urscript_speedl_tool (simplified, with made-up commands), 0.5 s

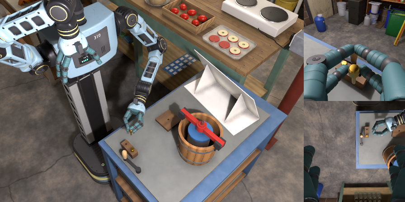R -242 607 648, 0 100 0, 75 0 66, 112, tips 19 -66 131, 19 66 131, -19 66 131, -19 -66 131. L -106 1052 703, -28 29 -91, -96 -2 29, 0, tips 19 6 131, 19 -7 131, -19 -16 131, -19 14 131. Base. Camera 1199, 0 77 64, 100 0 0

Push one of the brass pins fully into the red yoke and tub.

right: speedl(in_tool([0.001, 0.002, 0.000, 0.00, 0.00, 0.00]), a=5)
right: rq_move(0)
right: set_thumb([0.000, 0.000, 0.000])
right: set_index([0.000, 0.000, 0.000])
right: set_middle([0.000, 0.000, 0.000])
right: set_ring([0.000, 0.000, 0.000])
left: speedl(in_tool([0.016, -0.135, -0.173, 0.62, -0.43, -0.63]), a=5)
left: rq_move(255)
left: set_thumb([0.000, 0.000, 0.000])
left: set_index([0.000, 0.000, 0.000])
left: set_middle([0.000, 0.000, 0.000])
left: set_ring([0.000, 0.000, 0.000])
set_base([0.000, 0.000, 0.000])
